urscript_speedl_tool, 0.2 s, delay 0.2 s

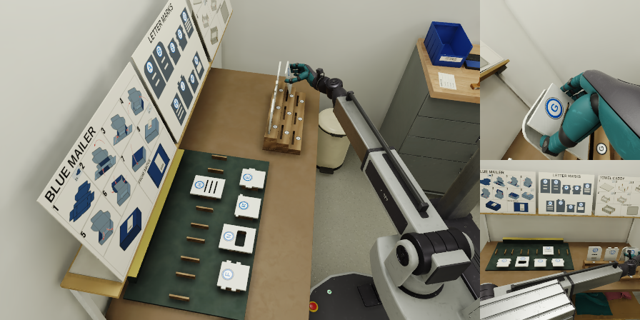R 245 965 1383, -94 28 20, 19 -6 98, 84, tips 15 0 122, 21 100 120, 4 98 123, -12 98 120, -28 95 102. Base. Camera 1139, 2 75 67, 100 -3 0

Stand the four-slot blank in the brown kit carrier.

speedl(in_tool([-0.022, -0.001, 0.011, -0.01, 0.06, -0.01]), a=5)
rq_move(66)
set_thumb([0.004, -0.004, 0.005])
set_index([0.000, 0.000, 0.000])
set_middle([0.000, 0.000, 0.000])
set_ring([0.003, 0.007, -0.004])
set_little([0.000, 0.000, 0.000])
set_base([0.000, 0.000, 0.00])
